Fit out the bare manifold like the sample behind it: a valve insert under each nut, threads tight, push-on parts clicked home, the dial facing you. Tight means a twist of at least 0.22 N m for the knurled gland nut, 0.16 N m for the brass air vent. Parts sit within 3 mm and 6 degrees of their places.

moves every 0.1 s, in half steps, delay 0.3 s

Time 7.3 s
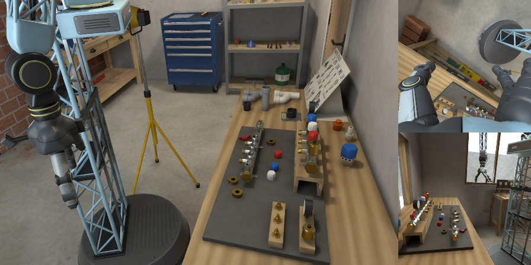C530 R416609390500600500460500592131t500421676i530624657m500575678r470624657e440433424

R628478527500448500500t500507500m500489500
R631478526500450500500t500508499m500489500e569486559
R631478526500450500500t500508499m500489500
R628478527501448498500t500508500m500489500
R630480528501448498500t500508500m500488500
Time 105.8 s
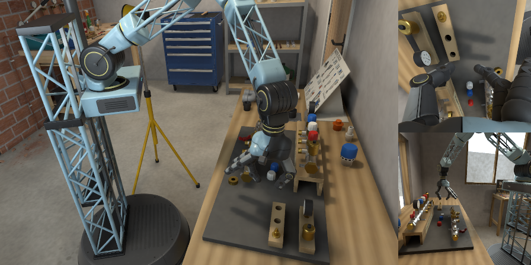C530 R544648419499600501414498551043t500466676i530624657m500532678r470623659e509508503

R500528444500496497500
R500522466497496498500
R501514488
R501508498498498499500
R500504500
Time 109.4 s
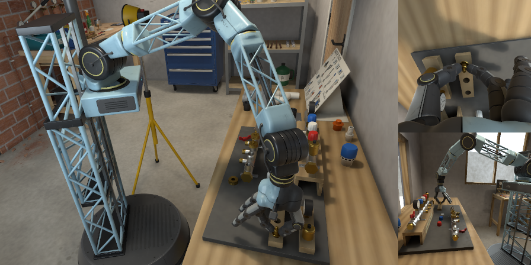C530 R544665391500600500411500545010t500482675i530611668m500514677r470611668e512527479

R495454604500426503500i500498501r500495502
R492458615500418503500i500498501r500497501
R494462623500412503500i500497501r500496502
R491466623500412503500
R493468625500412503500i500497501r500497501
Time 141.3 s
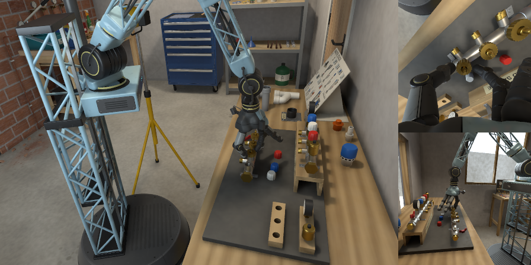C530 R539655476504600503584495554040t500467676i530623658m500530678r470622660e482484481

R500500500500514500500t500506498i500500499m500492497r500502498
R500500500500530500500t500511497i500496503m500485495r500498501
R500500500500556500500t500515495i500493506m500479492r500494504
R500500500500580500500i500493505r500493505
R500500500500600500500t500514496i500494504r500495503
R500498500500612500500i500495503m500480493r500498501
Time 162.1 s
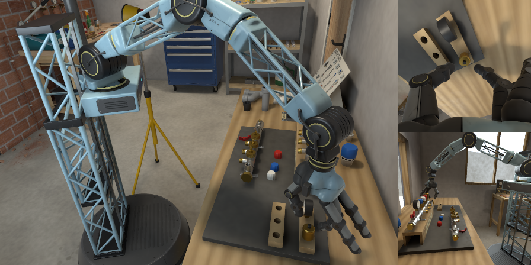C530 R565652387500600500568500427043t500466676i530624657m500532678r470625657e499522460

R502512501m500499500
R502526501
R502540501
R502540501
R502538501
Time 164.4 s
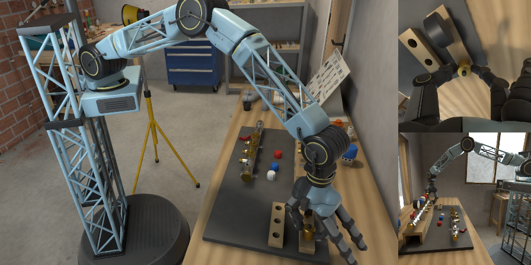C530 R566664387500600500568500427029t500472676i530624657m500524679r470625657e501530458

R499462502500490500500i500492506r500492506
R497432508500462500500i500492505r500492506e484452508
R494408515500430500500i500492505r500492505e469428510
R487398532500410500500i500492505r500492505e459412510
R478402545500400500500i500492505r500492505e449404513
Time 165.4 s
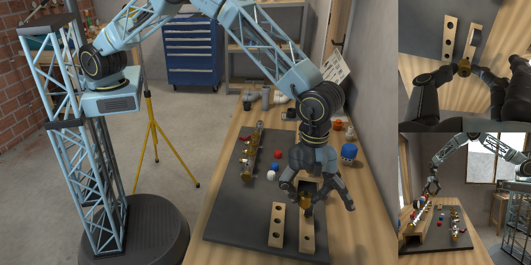C530 R562638396501600499600499497026t500474675i530602673m500522677r470603673e490506462

R450482616502384501500
R447496619502382501500
R447506619503382502500
R447518612503382502500
R452530603503382502500
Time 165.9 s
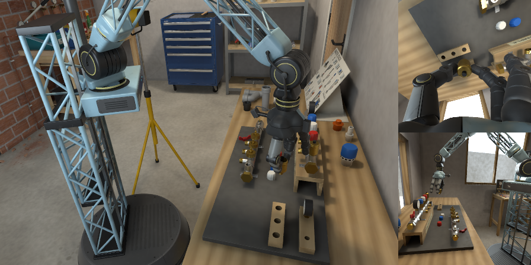C530 R552628419501600500565500576026t500474675i530595676m500522677r470596676e473485467

R457540592503382502500
R463546579503382502500
R472548561503390500500
R482546539503406500500
R491536520502428501500
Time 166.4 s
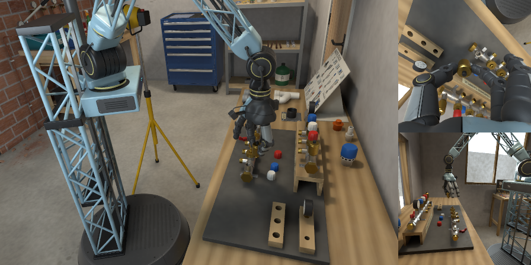C530 R538633449499600500457499590026t500474675i530595677m500522677r470594676e464478467

R496526509502452501500
R498514503500472500500
R499506502501486498500
R500504500501494498500
R500502500
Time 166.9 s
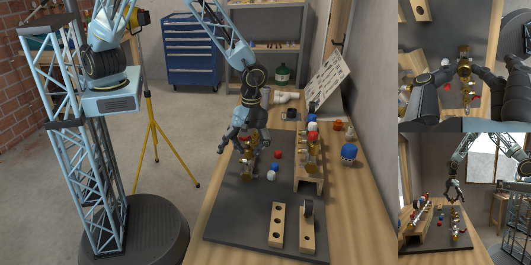C530 R534643459498600500408498539026t500474675i530595677m500522677r470594676e464483460

R500500500500500500500
hold
hold
R498506499
R497516500
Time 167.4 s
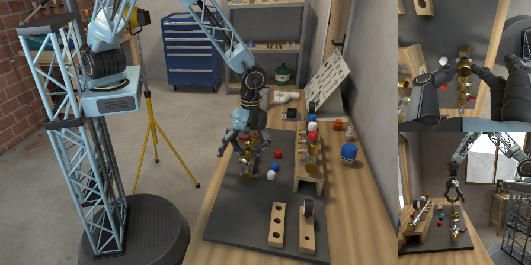C530 R534644459499600501405499530026t500474675i530595677m500522677r470594676e464484458

R497522500
R500520500500502497500
R500510500500512497500
R499502502500528500500
R499502502499554502500
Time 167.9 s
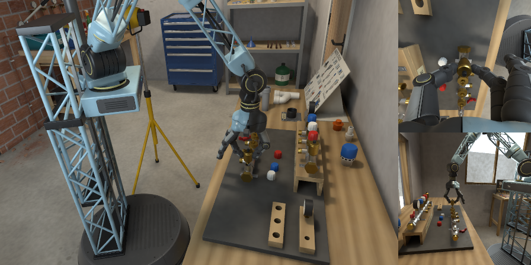C530 R534647459499600501405499530026t500474675i530595677m500522677r470594676e465485458

R500500500500578500500
R500500503500598500500
R500500503500610500500
R500500503500614500500
R502500501500616500500
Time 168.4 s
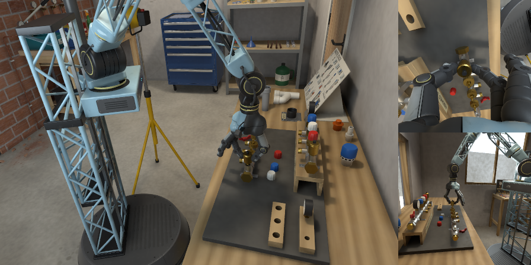C530 R534648459500600501421499561025t500474675i530595677m500522677r470594676e468484462

R502500501499616502500
R502500501499616502500
R502500501499616502500e532494562
R500500500500616500500
R503500500498614499500
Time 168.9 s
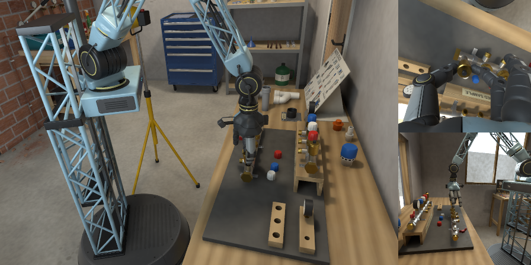C530 R534648459501600501499499600025t500474675i530595677m500523677r470594676e474481475

R502498501497614500500
R502498501499614502500
R503500500500614500500
R501500498500614500500
R500500500499614502500
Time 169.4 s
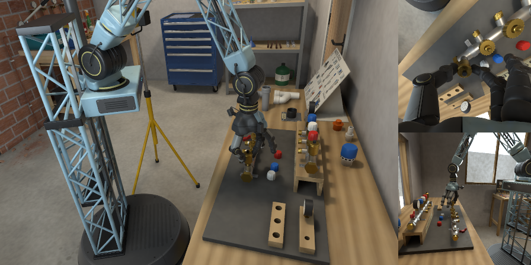C530 R534648459501600500590499544025t500474675i530595677m500522677r470594676e481480489

R500498500499614502500
R500500500497614500500
R498498499498614499500e528516561
R497500500500612500500
R498500499500610500500
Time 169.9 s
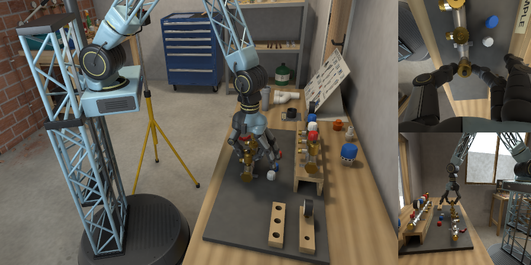C530 R534648459500600500584500446025t500474675i530595677m500523677r470594676e488482502

R500500500500610500500
R500500500499608502500
R499500502499606502500
R499500502500604500500
R498500499500602500500
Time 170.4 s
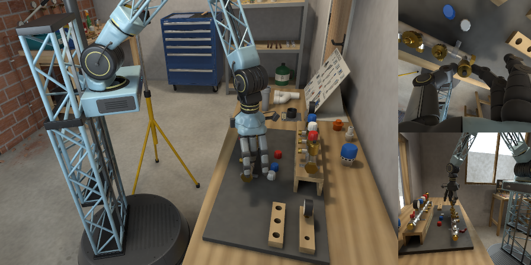C530 R534648459500600500501500400025t500474675i530595677m500523677r470594676e495487517

R498500499500600500500e524532549
R500502500500600500500
R500500503500600500500
R499500502499598502500
R498502499499596502500
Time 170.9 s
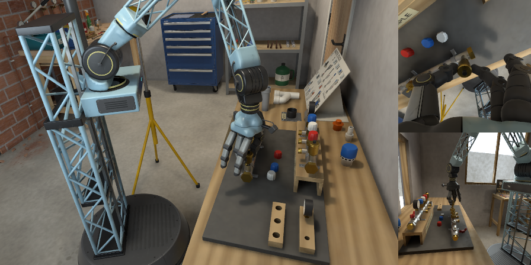C530 R534648458499600500421500439025t500474675i530595677m500522677r470594676e501494529

R499500502500594500500
R499500502500592500500e518534537
R500502500500576500500
R500502500500554500500
R498500499500530500500
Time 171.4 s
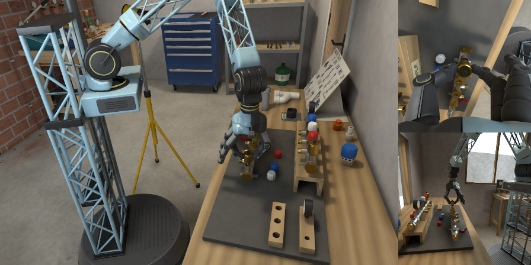C530 R534648459499600501402499521025t500474675i530595677m500522677r470594676e506501540

hold
hold
hold
Rt500515495
R500500500500502500500t500507498m500488496
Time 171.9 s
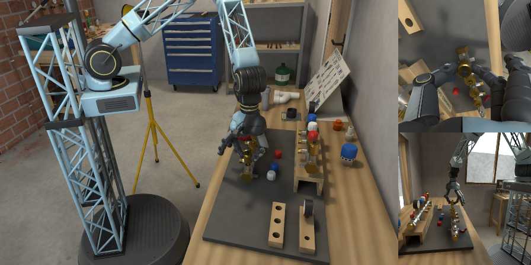C530 R534648459500600501420499560025t500474675i530595677m500522677r470594676e508506544

Rt500499500m500499500
Rm500501500
hold
Rt500499500m500501500
R500500500500498500500t500498500i500504498m500502500r500504498
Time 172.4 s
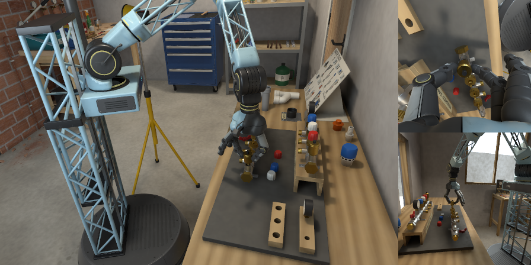C530 R534648459500600501420499561027t500473675i530595677m500523678r470594676e508506544

R500500500500486500500t500496500m500504500
R500500500500472500500t500496500
R500500500500448500500t500498500
R500500500500428500500i500505497m500501500r500505498e489478477
R498498499500414500500i500514492m500501500r500512494
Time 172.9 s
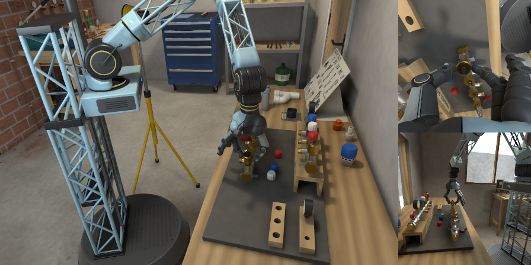C530 R534648459500600501417499555035t500470675i530598675m500527678r470597674e508506544

R500498500500408500500i500518489r500515491
R500498497501406498500i500518488m500501500r500515490
R501500498501404498500i500512491m500501500r500513491e482470460
R498500499500402500500i500507494
R500500500500398500500i500504497r500507495
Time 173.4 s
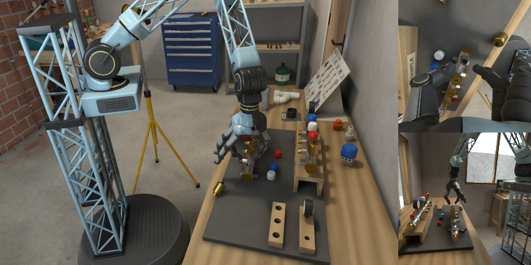C530 R534648459499600500400499490038t500468675i530614666m500529678r470610668e505499537

R500498500500398500500t500499500i500504496r500505496
R500498497501398498500i500503497
R500500500501398498500
R500500500500396500500
R501500498500394500500
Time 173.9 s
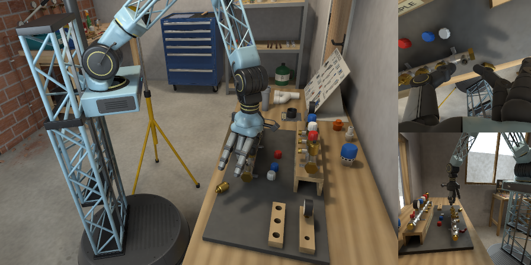C530 R534648458499600500445499417039t500468675i530624658m500530678r470624658e500492526

R502498501500392500500
R500498500501390498500e476482451
R500500500501388498500
R502500501500388500500
R500500500500388500500
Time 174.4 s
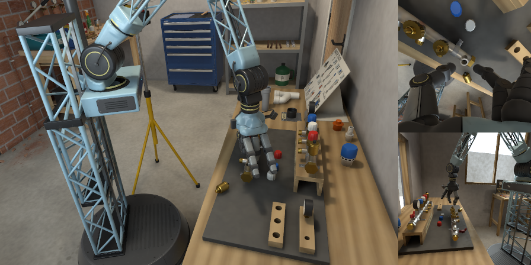C530 R534648459500600499536500407040t500467675i530624657m500530678r470624657e493485513

R499500502502388501500
R499500502502386501500
R502500501500386500500
R500500500501388498500
R499500502500388500500
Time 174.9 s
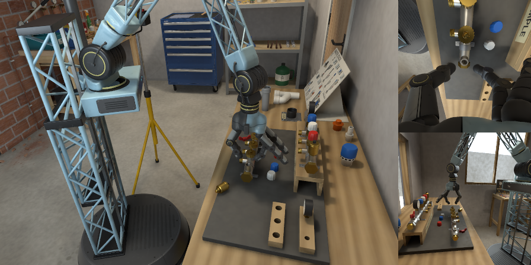C530 R534648459500600500598500480040t500467675i530624657m500530678r470624657e487482500

R497500500500388500500
R499500502502388501500
R498498499502388501500
R498498499500388500500
R499500502501388498500
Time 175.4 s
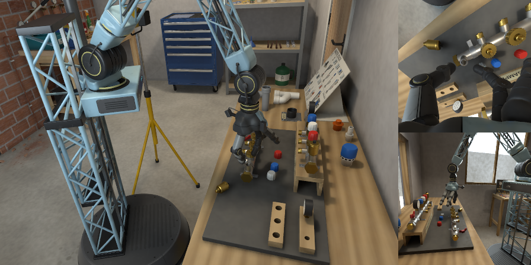C530 R534648459500600500576500565040t500467675i530624657m500530678r470624657e481480487

R499500502501388498500e476506451
R498500499502388501500
R497500500500390500500
R498502499500398500500
R498500499500408500500
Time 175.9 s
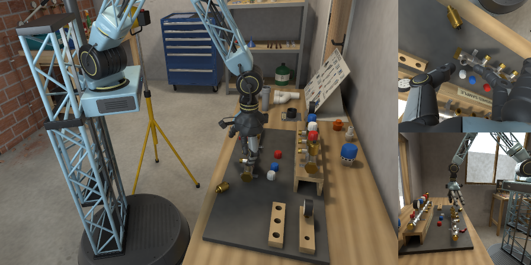C530 R534648459500600500476500597040t500467675i530624657m500530678r470624657e474481474

R500500500500430500500
R500500500500454500500
R500500500500478500500
R500500500500492500500
hold
